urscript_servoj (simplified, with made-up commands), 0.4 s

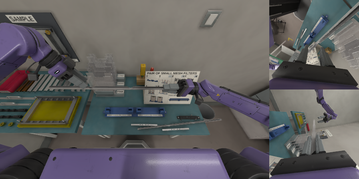R joints 123 85 40 122 22 -65 -2, 397 -158 1069, 0 100 0, 0 0 100, 14. L joints 125 79 80 120 -18 -109 16, 391 240 1125, 0 -42 -91, 91 38 -18, 40. Torso joints 744. Base. Head 0 55. Camera 122 0 1449, 57 0 -82, 0 -100 0
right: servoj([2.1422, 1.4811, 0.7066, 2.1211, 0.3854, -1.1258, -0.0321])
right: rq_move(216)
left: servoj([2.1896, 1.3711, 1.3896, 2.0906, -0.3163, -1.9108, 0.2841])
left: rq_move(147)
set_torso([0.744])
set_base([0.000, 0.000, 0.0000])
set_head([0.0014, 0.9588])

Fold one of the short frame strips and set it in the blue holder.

right: servoj([2.1405, 1.4802, 0.7064, 2.1204, 0.3906, -1.1272, -0.0361])
right: rq_move(254)
left: servoj([2.1910, 1.5727, 1.3616, 2.0008, -0.1563, -1.9524, 0.3300])
set_base([0.000, 0.000, 0.0001])
set_head([-0.0001, 0.9585])
